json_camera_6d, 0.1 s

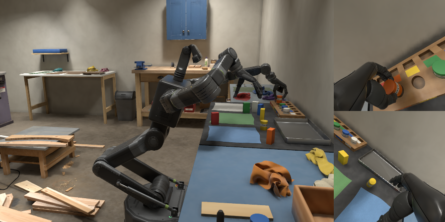R 407 -79 1426, 1 97 24, 99 3 -17, 96, tips 15 -12 123, 21 106 124, 4 106 125, -13 107 122, -28 104 102. L 782 -96 1952, 2 97 24, -100 0 8, 28, tips 15 -24 124, 24 -67 126, 6 -67 126, -10 -42 56, -22 -42 51. Base. Camera 459, -2 -97 -24
{"right": {"position": [0.407, -0.079, 1.426], "rotation": [0.167, -0.235, 0.957, 0.986, 0.026, -0.165], "gripper": 0.096, "thumb": [0.015, -0.012, 0.123], "index": [0.021, 0.106, 0.124], "middle": [0.004, 0.106, 0.125], "ring": [-0.013, 0.107, 0.122], "little": [-0.028, 0.104, 0.102]}, "left": {"position": [0.782, -0.096, 1.952], "rotation": [-0.081, 0.242, -0.967, -0.997, -0.002, 0.083], "gripper": 0.028, "thumb": [0.015, -0.024, 0.124], "index": [0.024, -0.067, 0.126], "middle": [0.006, -0.067, 0.126], "ring": [-0.010, -0.042, 0.056], "little": [-0.022, -0.042, 0.051]}, "base": [0.000, 0.000, 0.000]}

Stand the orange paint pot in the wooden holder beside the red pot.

{"right": {"position": [0.407, -0.079, 1.426], "rotation": [0.167, -0.235, 0.957, 0.986, 0.026, -0.165], "gripper": 0.096, "thumb": [0.015, -0.012, 0.123], "index": [0.021, 0.106, 0.124], "middle": [0.004, 0.106, 0.125], "ring": [-0.013, 0.107, 0.122], "little": [-0.028, 0.104, 0.102]}, "left": {"position": [0.782, -0.094, 1.952], "rotation": [-0.081, 0.242, -0.967, -0.997, -0.002, 0.083], "gripper": 0.014, "thumb": [0.016, -0.046, 0.118], "index": [0.022, -0.055, 0.122], "middle": [0.006, -0.055, 0.121], "ring": [-0.010, -0.043, 0.056], "little": [-0.021, -0.041, 0.052]}, "base": [0.000, 0.000, 0.000]}
